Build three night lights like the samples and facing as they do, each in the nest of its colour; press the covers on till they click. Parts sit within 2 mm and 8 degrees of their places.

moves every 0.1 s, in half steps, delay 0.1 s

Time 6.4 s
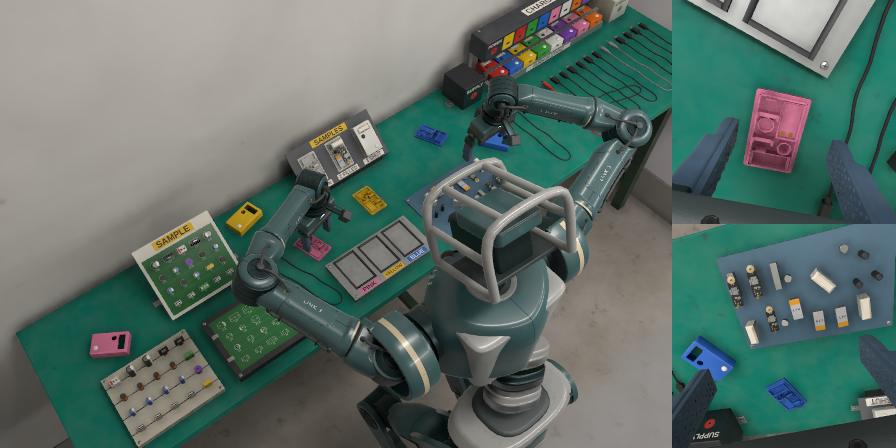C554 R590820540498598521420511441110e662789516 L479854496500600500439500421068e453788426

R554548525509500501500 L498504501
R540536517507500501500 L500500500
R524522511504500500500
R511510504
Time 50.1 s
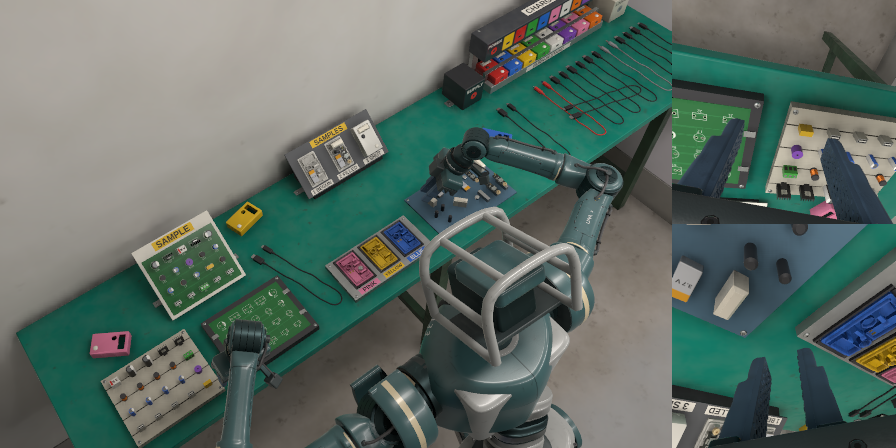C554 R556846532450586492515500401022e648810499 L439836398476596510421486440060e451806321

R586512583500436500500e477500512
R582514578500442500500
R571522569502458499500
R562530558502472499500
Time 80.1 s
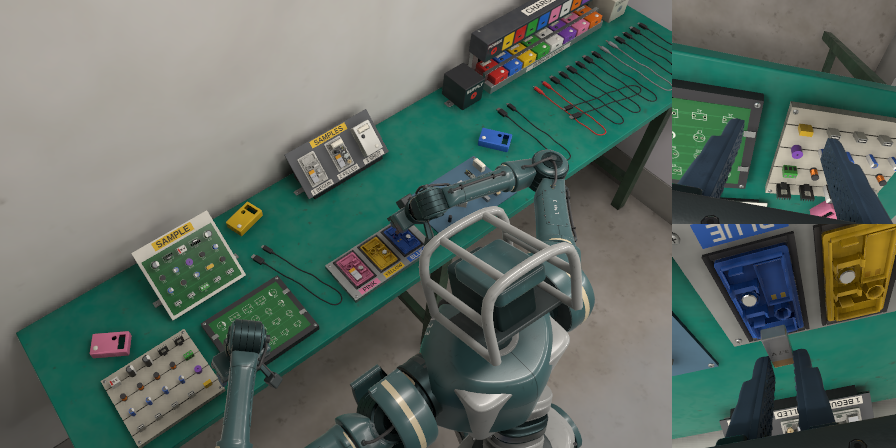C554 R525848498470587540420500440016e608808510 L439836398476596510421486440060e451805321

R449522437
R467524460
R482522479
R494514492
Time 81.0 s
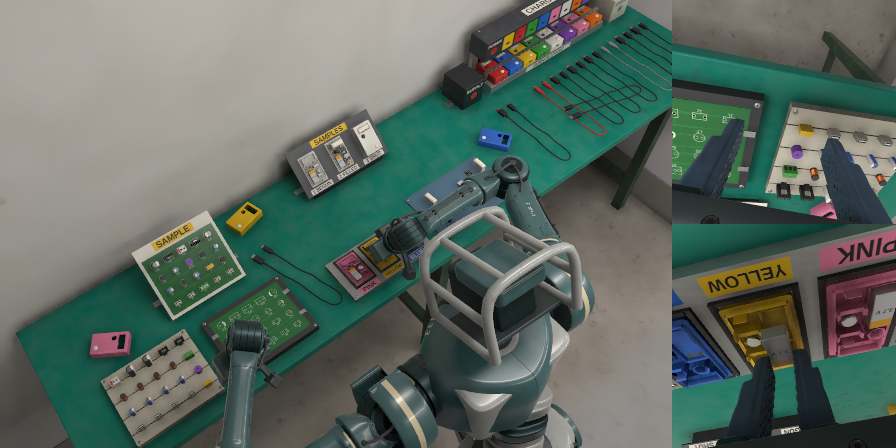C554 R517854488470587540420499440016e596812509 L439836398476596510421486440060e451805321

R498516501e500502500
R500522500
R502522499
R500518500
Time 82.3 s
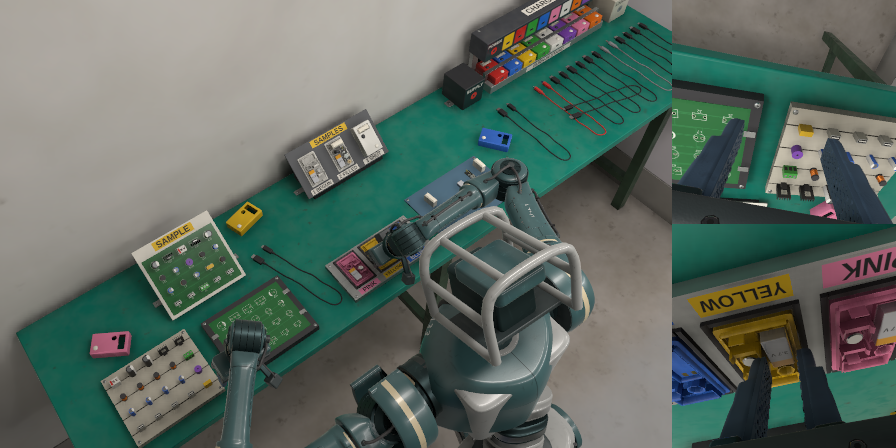C554 R517858488469586540419499441021e595813508 L439836398476596510421486440060e451805321

hold
hold
R500490500
R503478501
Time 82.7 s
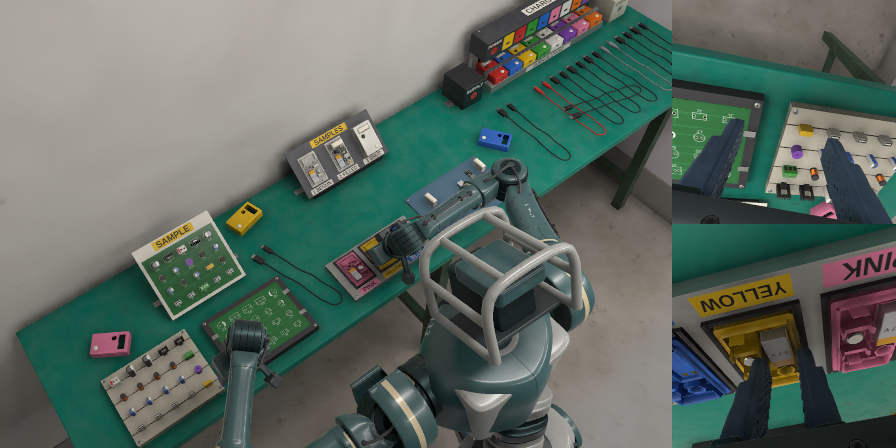C554 R517857488469587540419499441021e595813508 L439836398476596510421486440060e451805321

R513466510495500498500
R528462525491500493506
R551468548484500487500
R569480564477498482500
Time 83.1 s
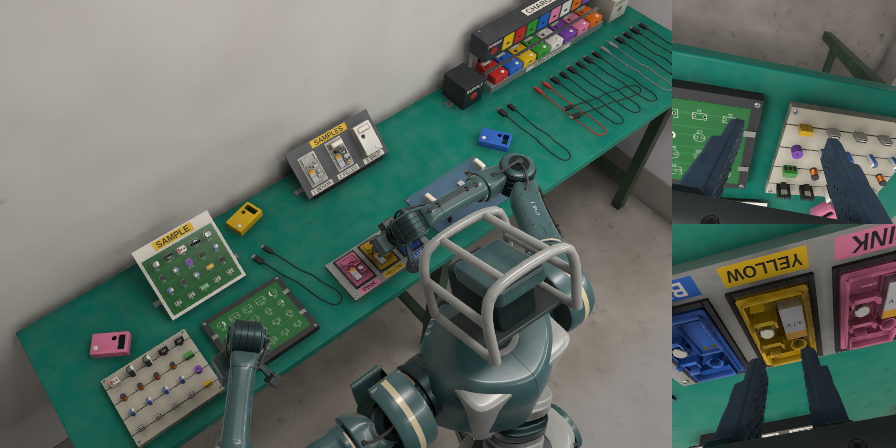C554 R524850495475591532419499441027e603809509 L439836398476596510421486440060e451805321

R582488574468498477500e590486501
R586494574464498472500
R589496575464498472500
R589498575467496473500
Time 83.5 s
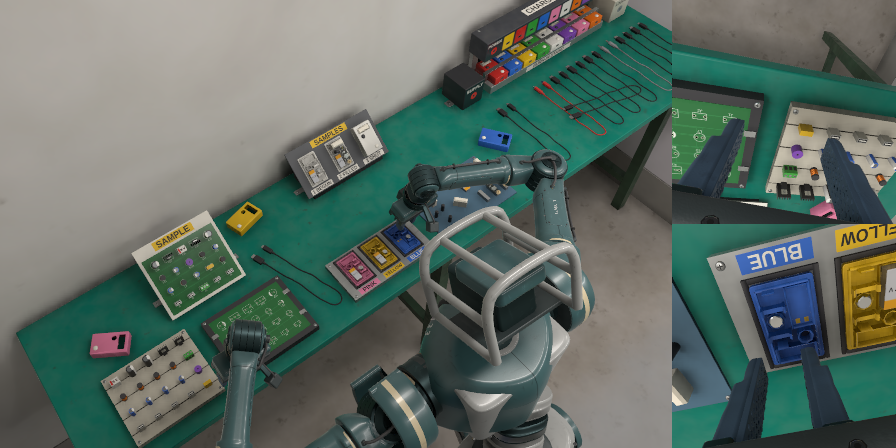C554 R542849511492599508420499439027e619808509 L439836398476596510421486440060e451805321

R589500575469498474500
R588500578470498476500
R588502578469498474500e508492499 Le500500500
R589504575467496473500e492476501 Le500500500
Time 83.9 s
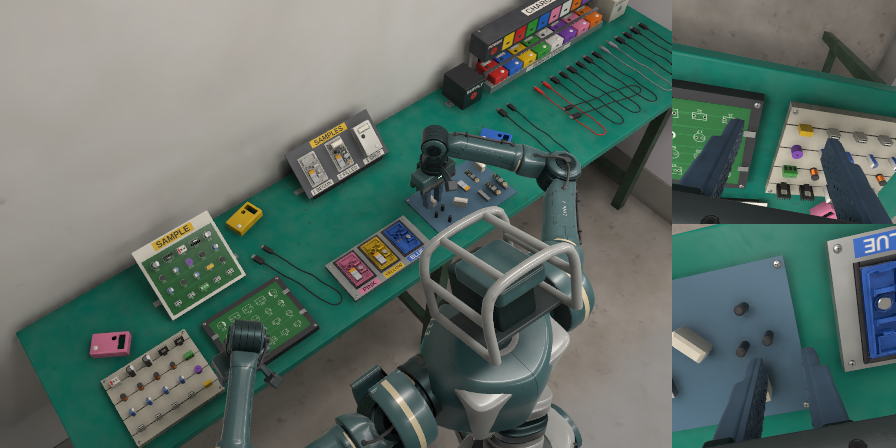C554 R561849527510598485421499438027e624807508 L439836398476596510421486440060e451805321

R586506574465496469500e475466502
R583508571465498469500e453468507
R572512565474498476500e456472504
R558518553487498486500e468480503
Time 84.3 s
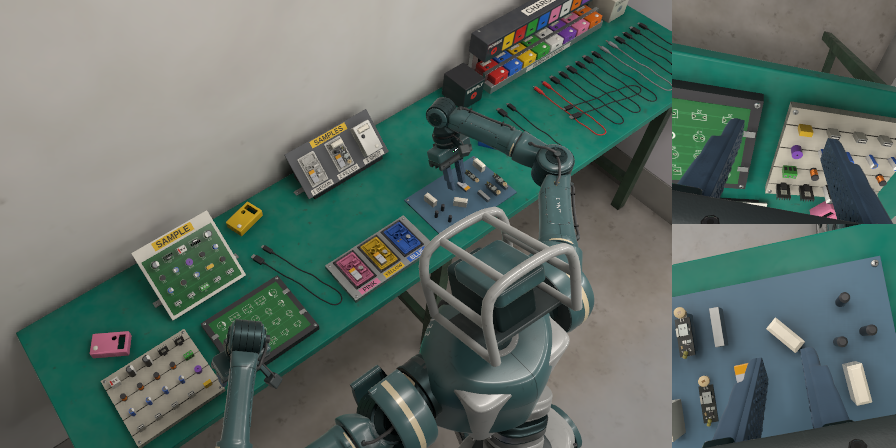C554 R575851539526590465422498437027e617801509 L439836399475596510421486440060e451805321

R539524535494498492500e480492500
R519522520498498494500e480500504
R506514508498500496500e487502501
hold
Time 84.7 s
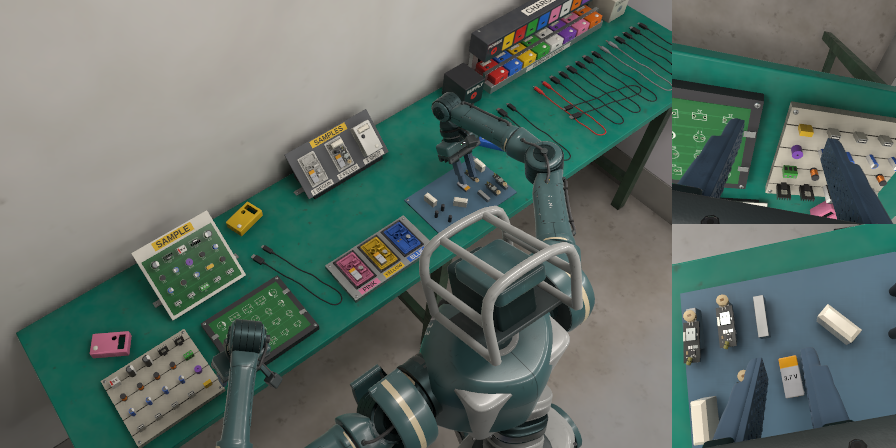C554 R581855544530587462422499437027e614800509 L439836398476596510421486440060e451805321

hold
hold
R500506500
R501512497
R500520496
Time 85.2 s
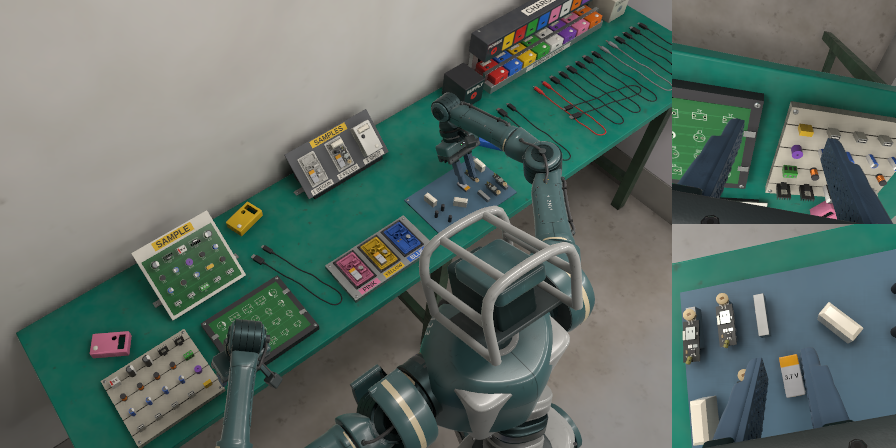C554 R581856544531587462422500437027e614801509 L439836398476596510421486440060e451805321

R500524496
R499528498
R500526500
R500516500
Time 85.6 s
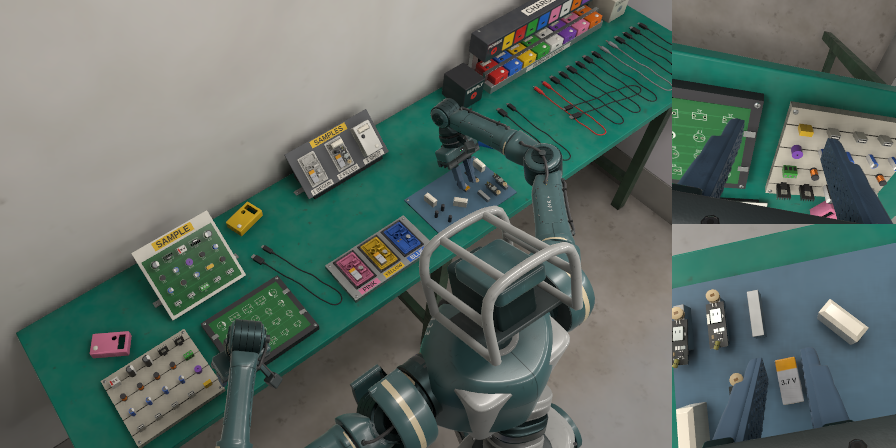C554 R581862544531587462422500437027e614803509 L439836398476596510421486440060e451805321

hold
hold
R500500500500500500486
hold
hold
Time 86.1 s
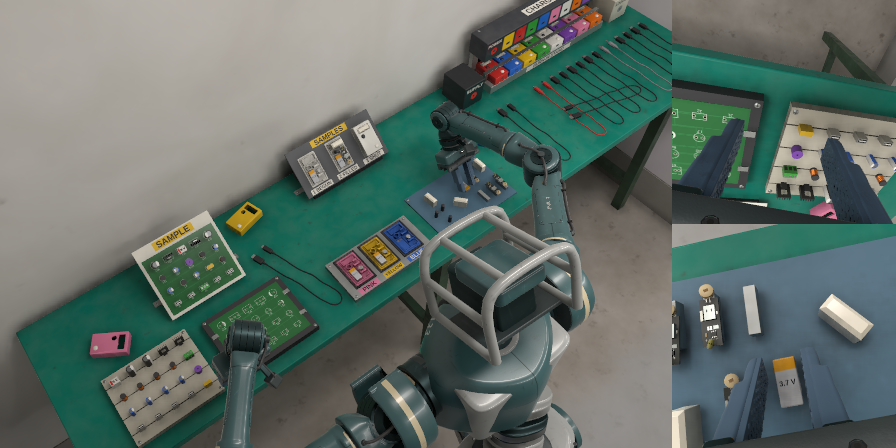C554 R581862544531587462422500437018e614804509 L439836398476596510421486440060e451805321

hold
hold
hold
R500486500500500500497
R500472500500498500497
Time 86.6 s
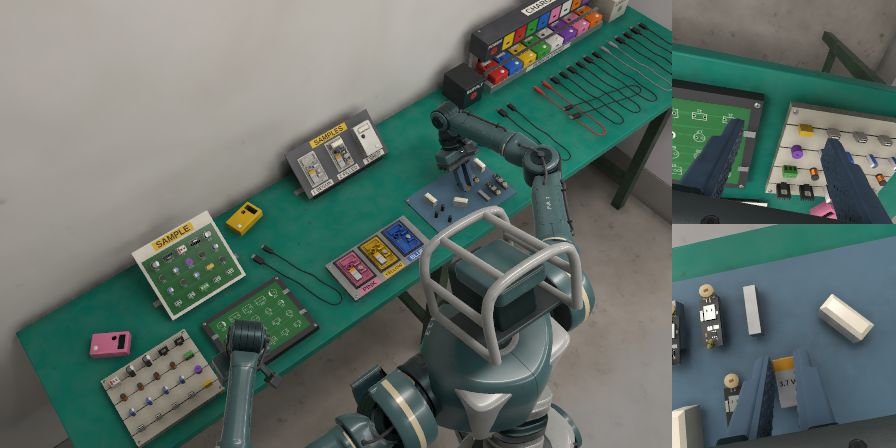C554 R581862543531587462422500437016e614803509 L439836398476596510421486440060e451805321

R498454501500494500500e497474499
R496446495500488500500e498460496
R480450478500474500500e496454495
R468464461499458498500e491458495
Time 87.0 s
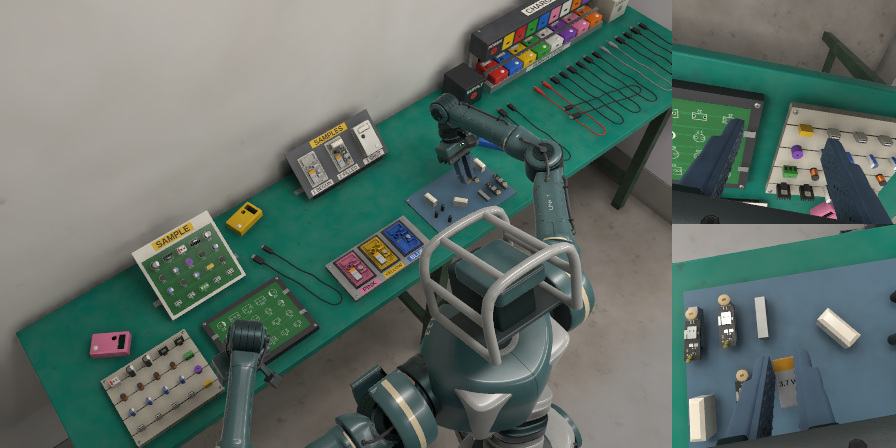C554 R579852542534587465429500430016e614796509 L439836398476596510421486440060e451805321

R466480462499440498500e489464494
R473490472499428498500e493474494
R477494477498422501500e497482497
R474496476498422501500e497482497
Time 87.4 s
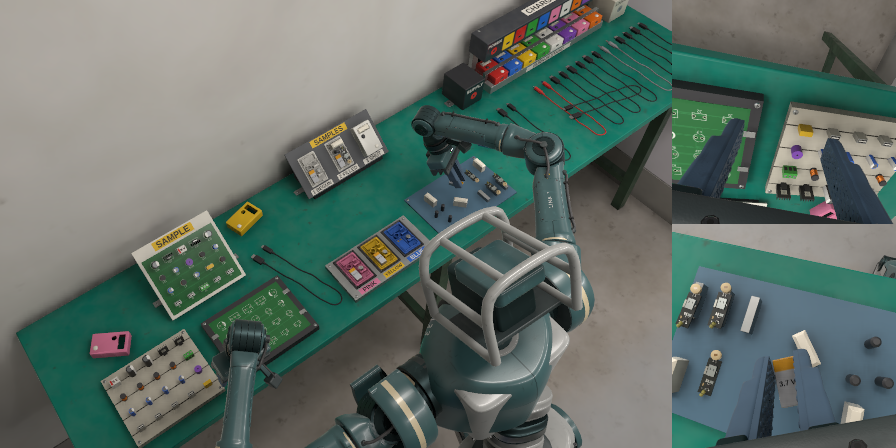C554 R572849534548587489477500403016e612790508 L439836399476596510421486440060e451805321

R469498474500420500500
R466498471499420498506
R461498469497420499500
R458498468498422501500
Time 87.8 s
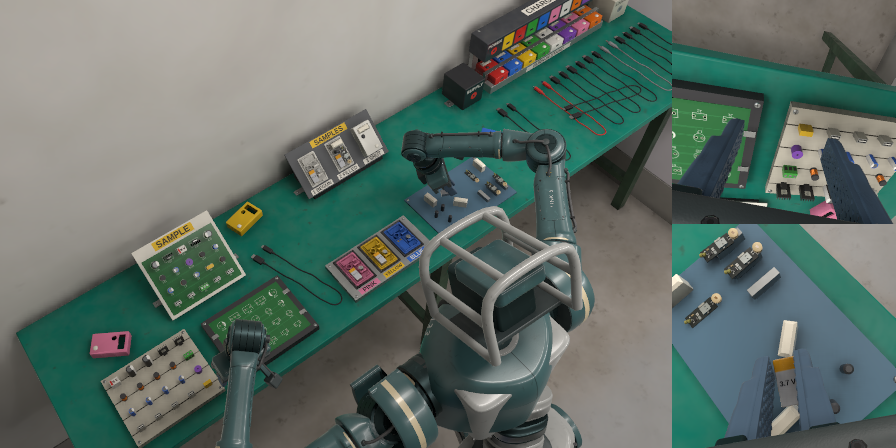C554 R565848528547586517534500406016e612787507 L439836398476596510421486440060e451805321

R454498463500422500500e496482495
R452500460500422500500e496482495
R449502459500422500500e497486497
R450502460498422501500e501492497
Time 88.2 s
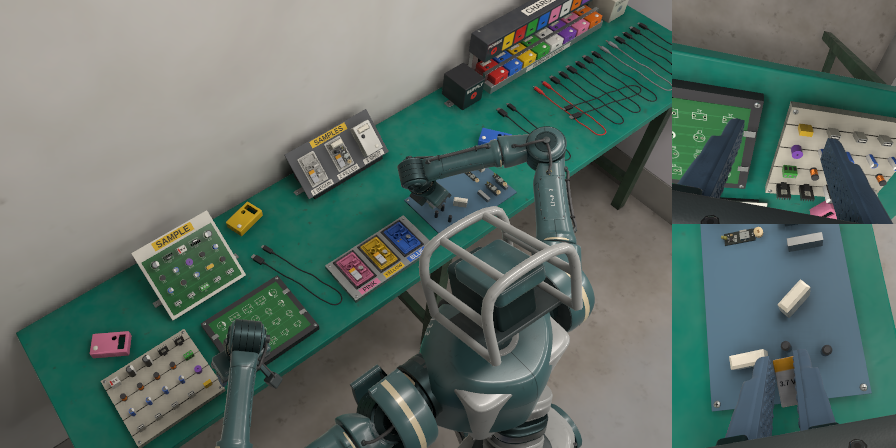C554 R556848521533586539575501434016e611784506 L439836398476596510421486440060e451805321

R453502462498420501500e507494497
R456504463498422501500e513502499
R456504464499420503500e520510502
R457504466498420501500
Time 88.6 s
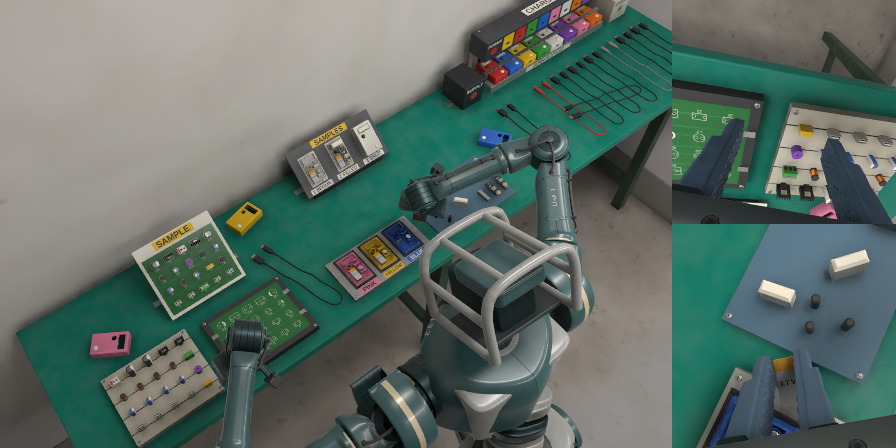C554 R545849512503586550600501493016e613784506 L439836398476596510421486440060e451805321

R460504467500422500500
R462508466500422500500
R458512459498432501500
R455516452498444501500
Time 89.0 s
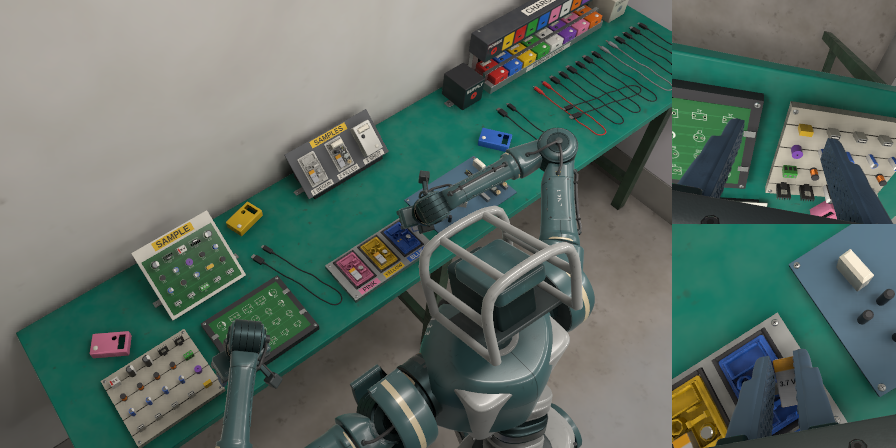C554 R537850504477586545590501544016e618787506 L439836398476596510421486440060e451805321

R464520461500458500500
R476520475500468500500
R490514491498482501500
hold
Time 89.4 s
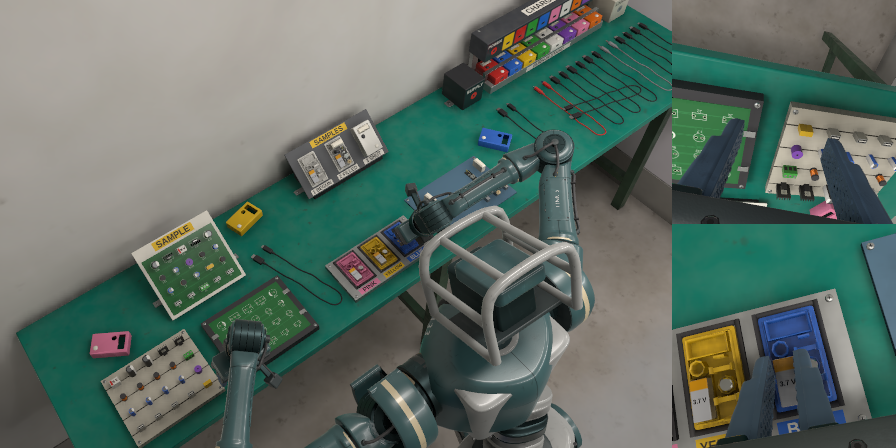C554 R532854500469586540580501560016e616789507 L439836398476596510421486440060e451805321

hold
hold
R499504498497500497500
R499508498491500493500
R499516498
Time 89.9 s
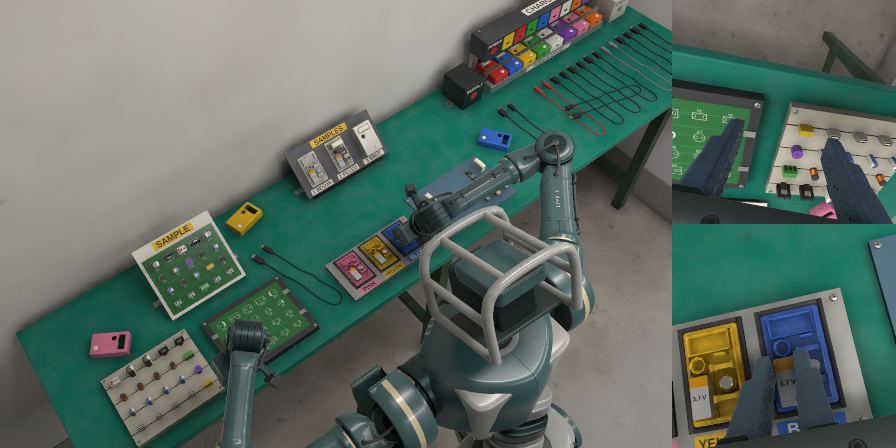C554 R532854500470587538580501560016e616789507 L439836398476596510421486440060e451805321

R499522498e489504500
R499524498e492504501
R500518500
R500512500
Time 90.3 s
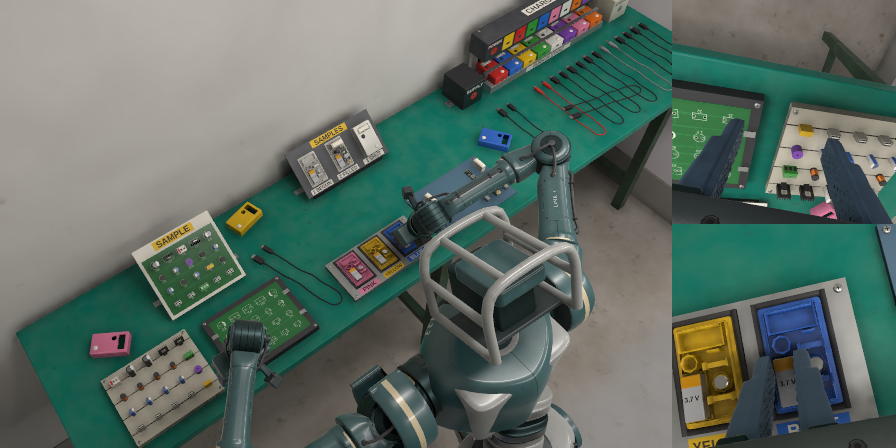C554 R532858499471589536580501560016e615790507 L439836398476596510421486440060e451805321

hold
hold
R503504501
R503502501499500498510
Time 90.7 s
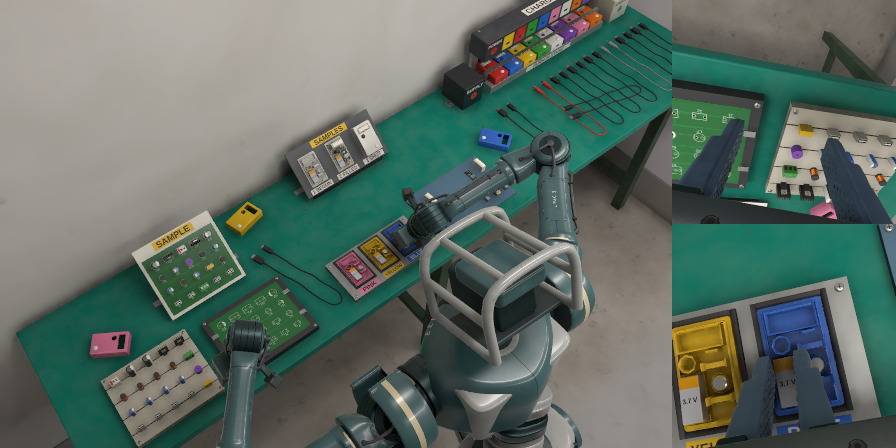C554 R532858499471589536580501560017e615790507 L439836398476596510421486440060e451805321

R502500499499500498505
R500500500
hold
hold
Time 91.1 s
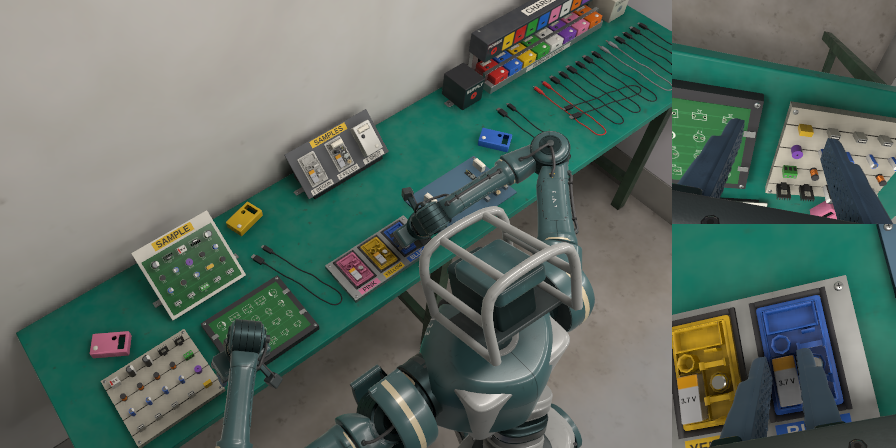C554 R532859499472589536580501560021e615790507 L439836398476596510421486440060e451805321

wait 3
R500486500
R503474503500504500500
R516464517498518501500
R529466531494536501503
